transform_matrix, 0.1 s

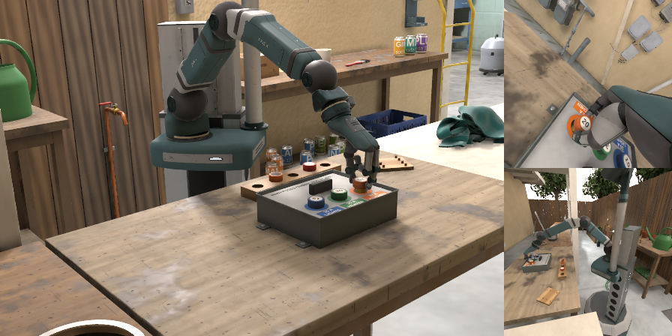R 515 525 82, 1 -1 -100, 66 75 0, 19, tips 18 23 124, 15 70 125, 7 45 69. Base. Camera 1771 571 511, -93 -21 -30, -21 98 -3
matrix: -0.755 0.656 0.010 0.515 0.656 0.755 -0.011 0.525 -0.015 -0.001 -1.000 0.082; gripper: 0.019; thumb: 0.018 0.023 0.124; index: 0.015 0.070 0.125; middle: 0.007 0.045 0.069
base: 0.000 0.000 0.000

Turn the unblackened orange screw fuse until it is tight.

matrix: -0.755 0.656 0.010 0.516 0.656 0.755 -0.011 0.525 -0.014 -0.002 -1.000 0.082; gripper: 0.023; thumb: 0.011 0.020 0.124; index: 0.021 0.073 0.125
